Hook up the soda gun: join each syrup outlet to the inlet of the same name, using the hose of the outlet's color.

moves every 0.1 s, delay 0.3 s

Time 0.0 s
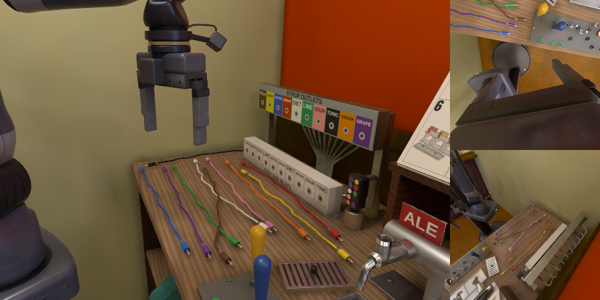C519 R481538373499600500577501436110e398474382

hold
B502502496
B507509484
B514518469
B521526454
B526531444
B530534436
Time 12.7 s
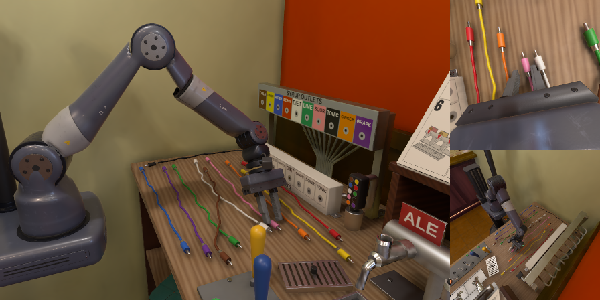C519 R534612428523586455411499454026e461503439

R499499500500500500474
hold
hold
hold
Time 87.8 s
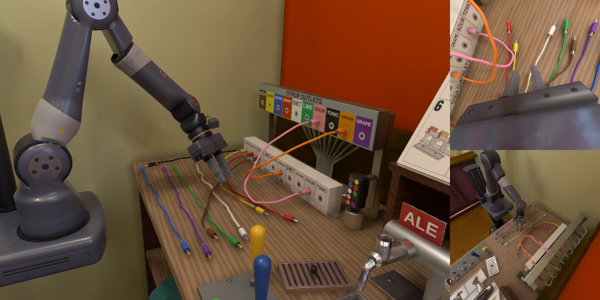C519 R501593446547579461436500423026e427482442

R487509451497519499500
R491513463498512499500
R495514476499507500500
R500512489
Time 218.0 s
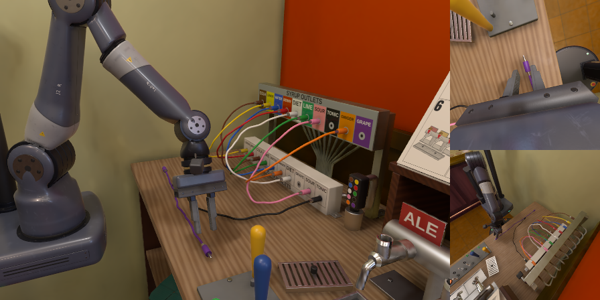C519 R491601402513593466408499461025e430481422

hold
R500500500
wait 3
R499504500500500500494
R499508499
R499514498
R499519497501500499500
R500519497
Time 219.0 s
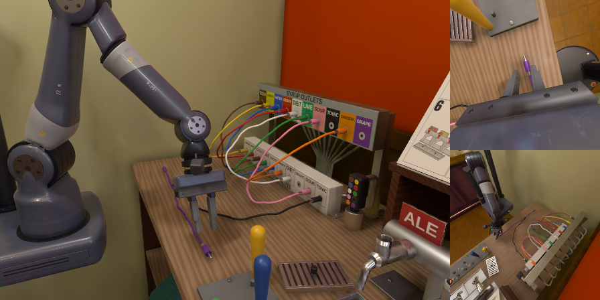C519 R491602402513593466408499460021e432481422

R500515497500500500500
R500510499
R499506499
hold
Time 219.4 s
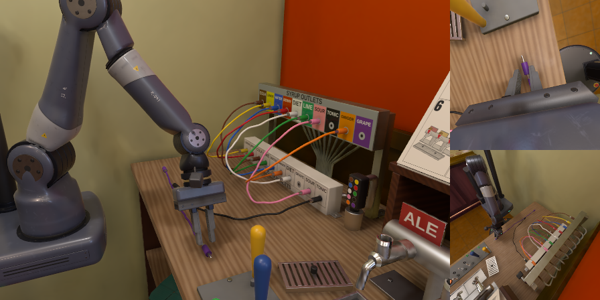C519 R491610401514593466408500461019e438484422

R499501500
R500500500
R500500500500500500481
hold
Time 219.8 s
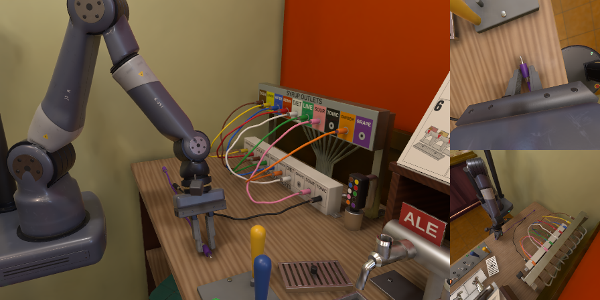C519 R491612400514593466408499461019e439485422

hold
hold
hold
hold
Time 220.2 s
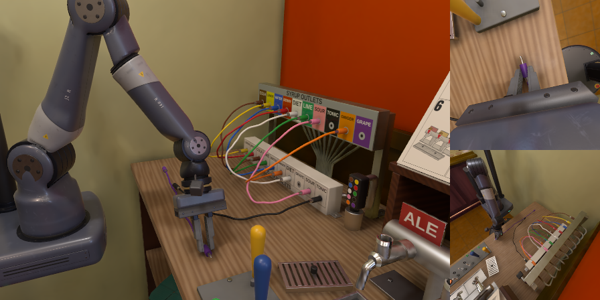C519 R491612401514593466408499461013e440485422

R500489500
R500476500500498500500
R501462503500489500500
R504453508500479500500
R508449516500473500500
R511453524500470500500
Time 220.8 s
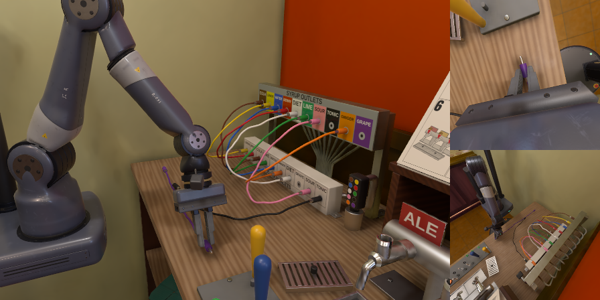C519 R491605401515593467410499457013e431481422

R515461532500469500500
R518467539500469500500
R520473544500468500500
R523479547500468500500
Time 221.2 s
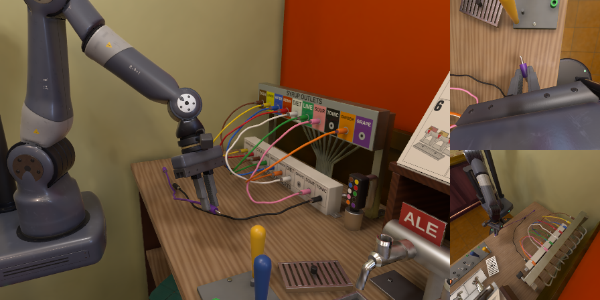C519 R495584409528593476434500424013e413476423

R527484546501468500500
R531487543501469500500
R536491541500468499500
R541496538500468499500
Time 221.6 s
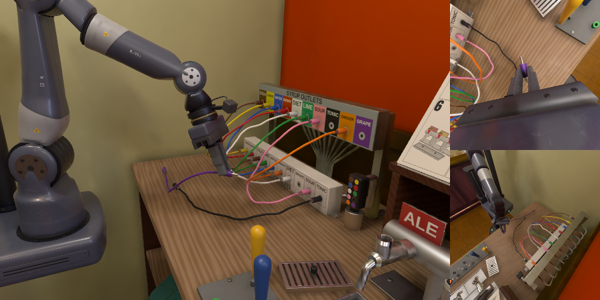C519 R505574429535593491476499403013e413476425

R545502534500471500500
R549509531500476500500
R547520529501486500500
R542531526501495499500
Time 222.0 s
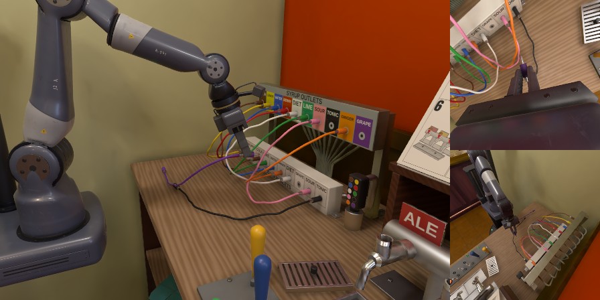C519 R521570446536593508523500403013e428480428

R532544522500499499500
R521553517
R515550514
R512541513
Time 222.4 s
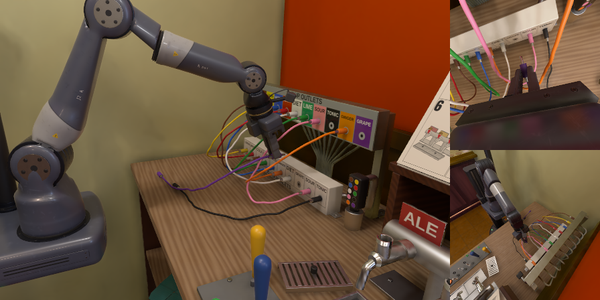C519 R541581459533593515541500409013e448491434

R509529510
R506518507
R503508503
hold
